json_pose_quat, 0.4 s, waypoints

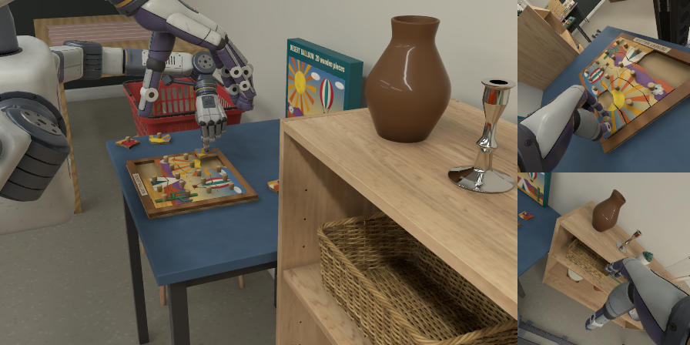R 278 -332 419, 0 0 -100, 100 0 0, 96, tips 15 -12 123, 21 106 124, 4 106 125, -13 107 122, -28 104 102. L 508 419 48, 0 0 -100, 12 99 0, 3, tips 15 -33 124, 16 -56 126, 6 -45 63, -10 -43 56, -22 -42 51. Camera 108 -967 624, 34 84 -42, 93 -37 0
{"right": {"position": [0.278, -0.332, 0.419], "rotation": [0.001, -0.707, -0.708, 0.000], "gripper": 0.096, "thumb": [0.015, -0.012, 0.123], "index": [0.021, 0.106, 0.124], "middle": [0.004, 0.106, 0.125], "ring": [-0.013, 0.107, 0.122], "little": [-0.028, 0.104, 0.102]}, "left": {"position": [0.508, 0.419, 0.048], "rotation": [0.002, -0.060, -0.998, 0.000], "gripper": 0.003, "thumb": [0.015, -0.033, 0.124], "index": [0.016, -0.056, 0.126], "middle": [0.006, -0.045, 0.063], "ring": [-0.010, -0.043, 0.056], "little": [-0.022, -0.042, 0.051]}}

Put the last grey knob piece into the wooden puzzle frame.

{"left": {"position": [0.508, 0.417, 0.039], "rotation": [0.002, -0.056, -0.998, 0.000], "gripper": 0.000, "thumb": [0.016, -0.043, 0.121], "index": [0.018, -0.047, 0.122], "little": [-0.021, -0.041, 0.052]}}
